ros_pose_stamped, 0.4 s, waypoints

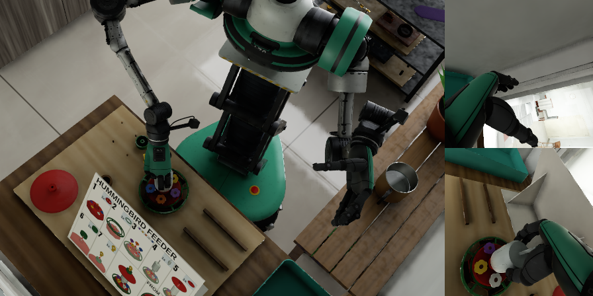R 479 -95 165, 0 -1 -100, 85 53 0, 49, tips 15 13 124, 24 76 125, 6 76 125, -10 42 56, -22 42 51. L 529 322 673, 83 -55 10, -55 -78 31, 96, tips 15 12 123, 21 -106 124, 4 -106 125, -13 -107 122, -28 -104 102. Base. Camera 1011 224 1628, -43 -13 -89, -47 88 10
right_pose: {position: {x: 0.4788, y: -0.0949, z: 0.1649}, orientation: {x: 0.486, y: 0.874, z: -0.001, w: 0.003}}
right_gripper: {position: 0.0488}
right_thumb: {thumb_x: 0.0147, thumb_y: 0.0126, thumb_z: 0.1244}
right_index: {index_x: 0.0240, index_y: 0.0764, index_z: 0.1252}
right_middle: {middle_x: 0.0062, middle_y: 0.0763, middle_z: 0.1251}
right_ring: {ring_x: -0.0105, ring_y: 0.0422, ring_z: 0.0560}
right_little: {little_x: -0.0221, little_y: 0.0417, little_z: 0.0508}
left_pose: {position: {x: 0.5293, y: 0.3220, z: 0.6735}, orientation: {x: 0.663, y: -0.090, z: 0.670, w: 0.322}}
left_gripper: {position: 0.0960}
left_thumb: {thumb_x: 0.0150, thumb_y: 0.0120, thumb_z: 0.1231}
left_index: {index_x: 0.0211, index_y: -0.1056, index_z: 0.1242}
left_middle: {middle_x: 0.0040, middle_y: -0.1062, middle_z: 0.1253}
left_ring: {ring_x: -0.0126, ring_y: -0.1069, ring_z: 0.1215}
left_little: {little_x: -0.0281, little_y: -0.1044, little_z: 0.1022}
base: {forward: 0.0000, left: 0.0000, turn_left: 0.000}

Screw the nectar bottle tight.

right_pose: {position: {x: 0.4814, y: -0.0960, z: 0.1644}, orientation: {x: 0.799, y: 0.602, z: 0.001, w: 0.006}}
right_gripper: {position: 0.0341}
right_thumb: {thumb_x: 0.0166, thumb_y: 0.0339, thumb_z: 0.1209}
right_index: {index_x: 0.0227, index_y: 0.0651, index_z: 0.1233}
right_middle: {middle_x: 0.0064, middle_y: 0.0661, middle_z: 0.1222}
right_ring: {ring_x: -0.0103, ring_y: 0.0420, ring_z: 0.0561}
right_little: {little_x: -0.0215, little_y: 0.0413, little_z: 0.0509}
left_pose: {position: {x: 0.5297, y: 0.3224, z: 0.6732}, orientation: {x: 0.663, y: -0.090, z: 0.670, w: 0.322}}
